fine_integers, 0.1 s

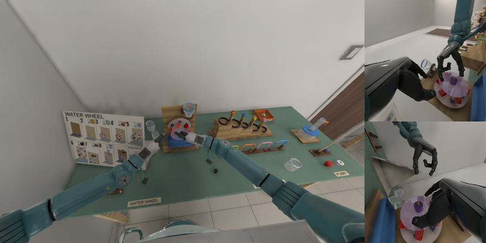R 528 -50 912, 70 48 -53, -1 74 67, 45, tips 15 6 124, 15 89 125, 7 43 72. L 479 50 959, 80 -44 -40, -8 59 -81, 24, tips 16 -19 125, 15 -74 125, 6 -44 74. Base. Head -6 46. Camera 123 -8 1446, 69 -7 -72, -10 -99 0
52806,-5049,91158,3400,22316,8642,4511,1501,585,12350,1548,8892,12483,656,4298,7156,47891,5009,95903,-5977,20455,-9895,2437,1556,-1946,12453,1539,-7386,12533,604,-4379,7389,0,0,0,-1040,8034

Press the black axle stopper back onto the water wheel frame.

50769,-6569,91715,4137,22271,8946,3896,1518,1032,12459,1494,8348,12584,656,4361,7289,47856,4994,95925,-5974,20451,-9889,2428,1526,-1899,12454,1552,-7384,12527,574,-4358,7359,-7,-25,-1,-1042,8035
